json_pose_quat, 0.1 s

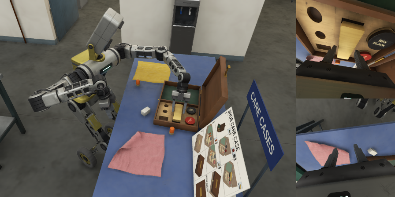R 363 -246 162, 16 11 -98, -56 83 0, 50. L 611 83 57, 17 -43 -89, 93 36 0, 56. Base. Camera 992 -864 1037, -40 63 -66, 83 56 3
{"right": {"position": [0.363, -0.246, 0.162], "rotation": [0.092, -0.292, 0.951, 0.030], "gripper": 0.050}, "left": {"position": [0.611, 0.083, 0.057], "rotation": [0.198, 0.548, 0.802, -0.134], "gripper": 0.056}, "base": [0.000, 0.000, 0.000]}

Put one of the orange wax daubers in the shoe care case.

{"left": {"position": [0.600, 0.086, 0.092], "rotation": [0.195, 0.566, 0.789, -0.138]}}
